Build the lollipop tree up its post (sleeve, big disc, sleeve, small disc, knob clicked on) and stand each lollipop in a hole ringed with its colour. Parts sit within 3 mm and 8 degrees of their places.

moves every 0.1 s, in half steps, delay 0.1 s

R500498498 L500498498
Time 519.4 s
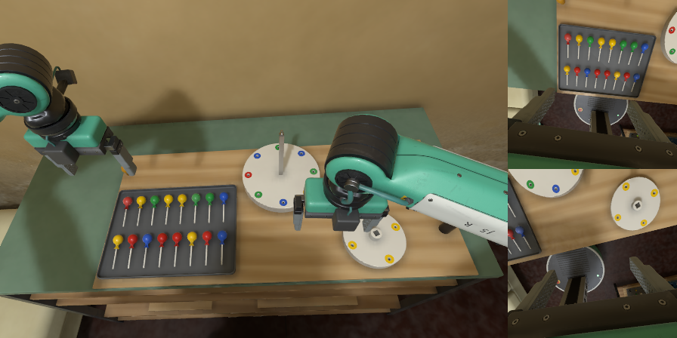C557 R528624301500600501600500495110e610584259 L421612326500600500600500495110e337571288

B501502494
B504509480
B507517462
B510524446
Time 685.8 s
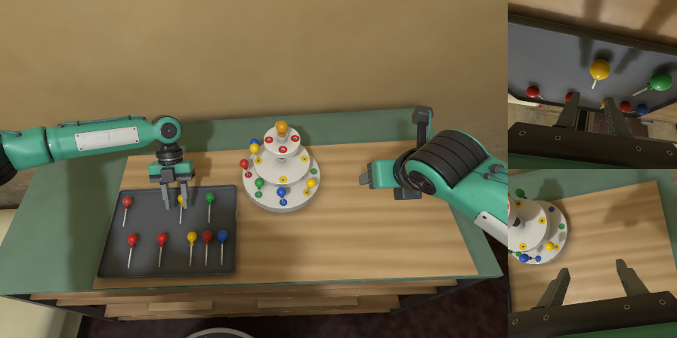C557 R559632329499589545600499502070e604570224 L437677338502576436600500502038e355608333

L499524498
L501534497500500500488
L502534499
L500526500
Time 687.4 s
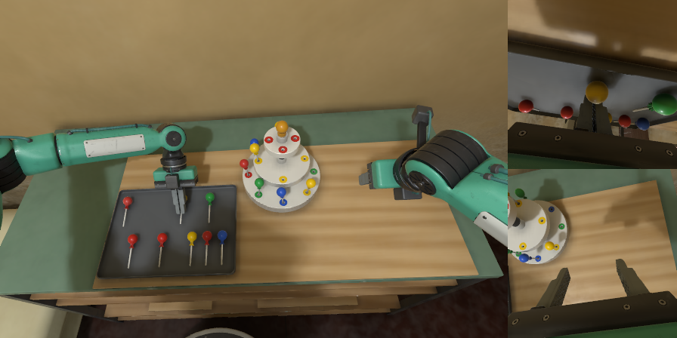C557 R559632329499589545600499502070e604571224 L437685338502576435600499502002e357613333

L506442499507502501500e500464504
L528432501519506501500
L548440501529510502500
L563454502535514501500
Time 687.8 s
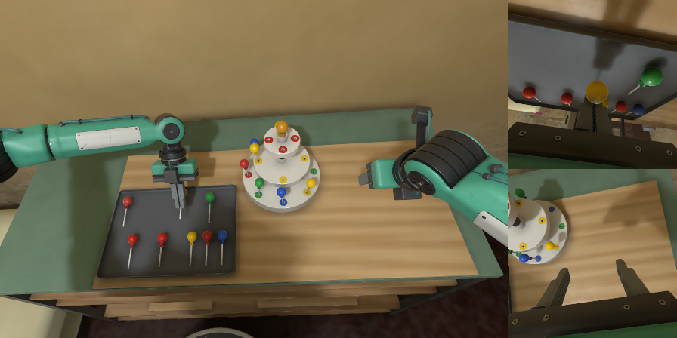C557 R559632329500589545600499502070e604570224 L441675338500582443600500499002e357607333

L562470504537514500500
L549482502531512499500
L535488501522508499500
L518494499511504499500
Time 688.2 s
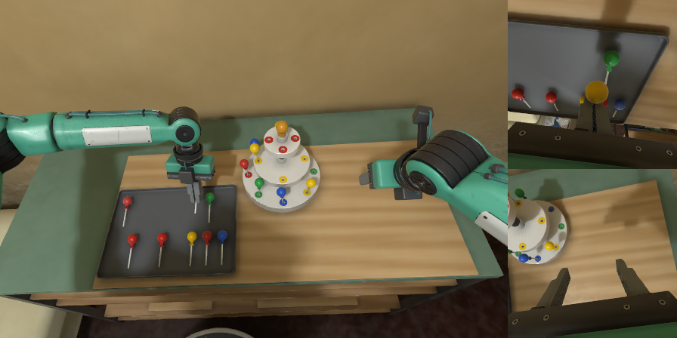C557 R559632329499589545600499502070e604570224 L452669339495593464600501490002e365599336

L506496499
L500498500502500499500
hold
hold
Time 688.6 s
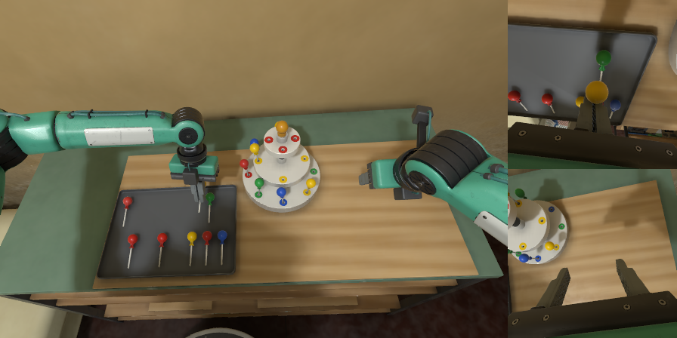C557 R559632329499589545600499502070e604570224 L454669339495594467599501489002e367598337

L511494499507504501500
L525490500516506500500e529482507
L547484502527510499500e544472510
L559482504535512497500e549470510
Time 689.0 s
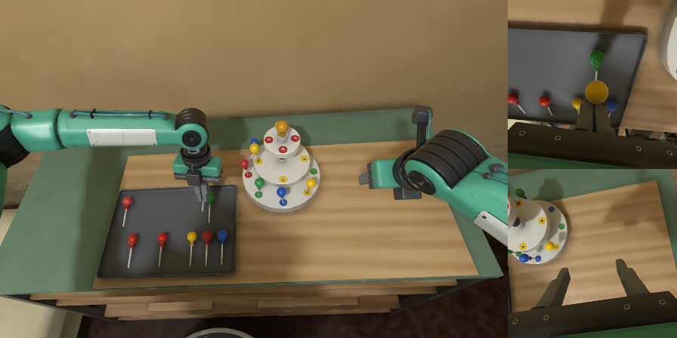C557 R559632329500589545600499502070e604570224 L457668339494596472599502487002e370597338

L564478504537514497500e558472509
L565478505538514495500e558468506
L566476504538514495500
L566474504539514492500
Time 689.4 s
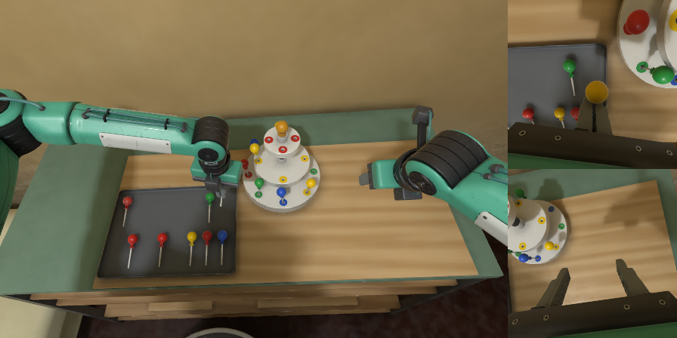C557 R559632329499589545600499502070e604570224 L471664340496600501597504478002e381590339

L566474504539512492500
L566476504538512490500
L568474503538512490500
L568472503538514490500
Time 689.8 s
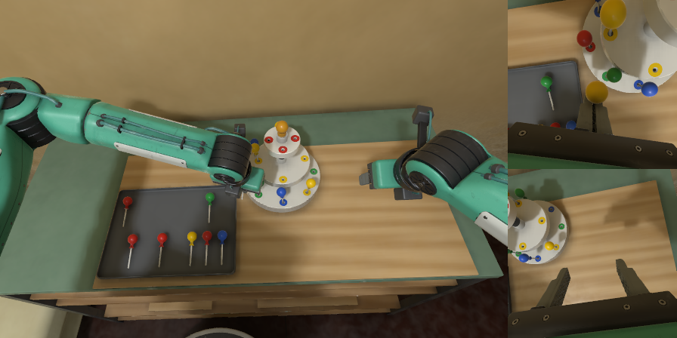C557 R559632329499589545600499502070e604570224 L486659341503596528595506470002e393584339

L568472503537514489500e560476492
L566474507534512488500
L563478515533510489500
L560484522528510489500
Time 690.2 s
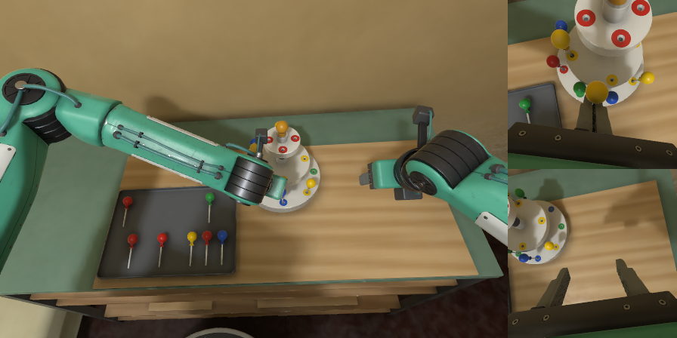C557 R559632329499589545600499502070e604570224 L500653342514585551593507464002e405580337

L550494532522508490500
L535504538515504494500
L517506527e517504497
Le506500499
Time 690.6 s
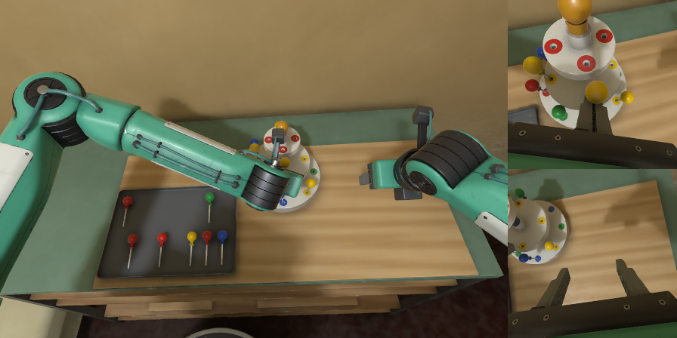C557 R559632329499589545600499502070e604570224 L510653349520577561592507461002e413581336

hold
L496498497
hold
L497502499
L496506497
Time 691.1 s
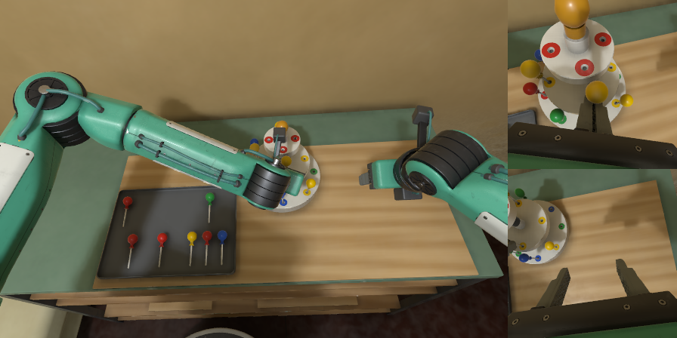C557 R559632329499589545600499502070e604570224 L511653349521576561592507460002e413581336

L496508497
L496508497
L497510499
L497510499
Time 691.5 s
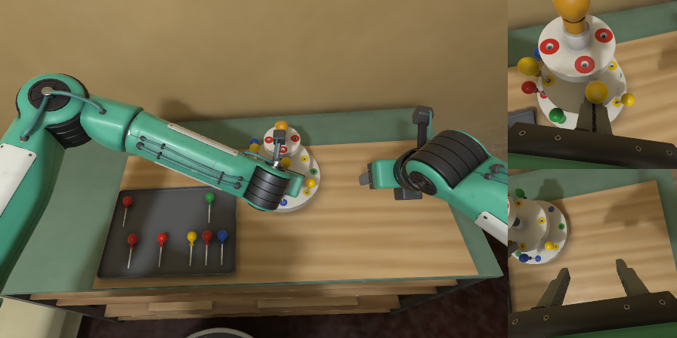C557 R559632329499589545600499502070e604570224 L511655349521576561592507460002e413582336

L496510497
L496508497
L496508497
L497508499
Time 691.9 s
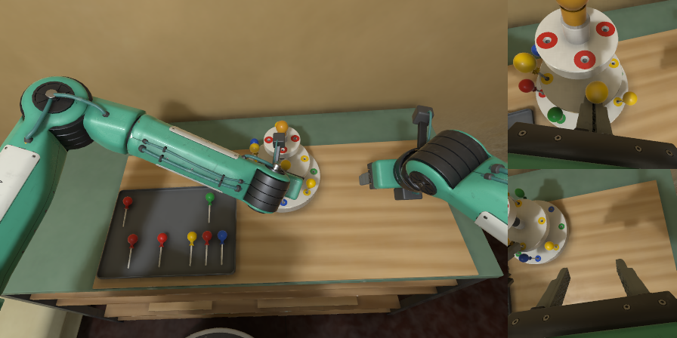C557 R559632329499589545600499502070e604570224 L510657349521576561592507460002e414583337

hold
L499500498
hold
hold
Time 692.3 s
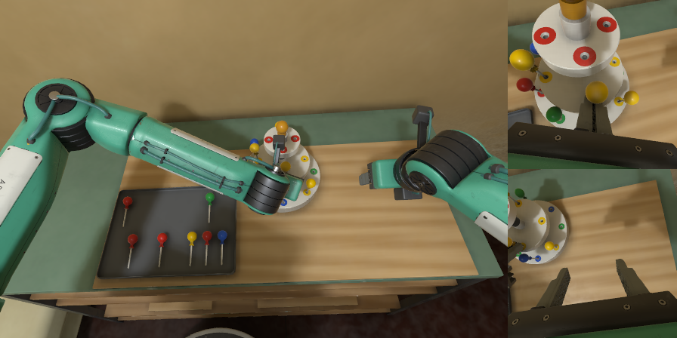C557 R559632329499589545600499502070e604570224 L510659349520576561592507461002e414584337

hold
hold
L497498499502500499511
hold
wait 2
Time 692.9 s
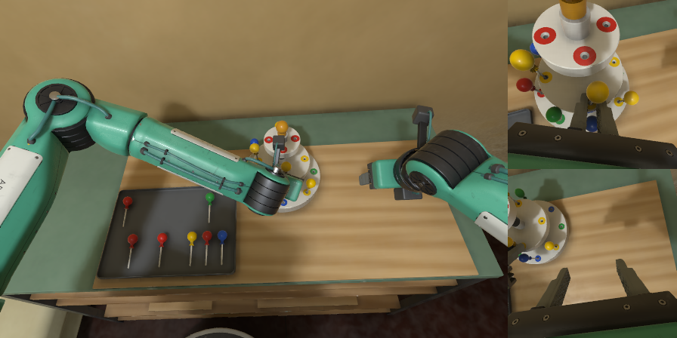C557 R559632329499589545600499502070e604570224 L510659349521576562592507461013e414585337

L492488486
L484472463e496478497
L460468449493498504500e479472500
L428484444480494509500e453480506
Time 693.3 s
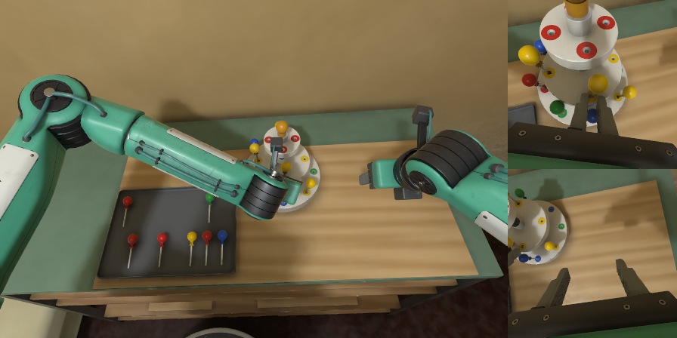C557 R559632329499589545600499502070e604570224 L508655345521576561592507460013e413582336

L403504453467490511505e434496509
L395516460463488511500e425506509
L396520464461486512500e418512509
L398522465461488512500e416514505
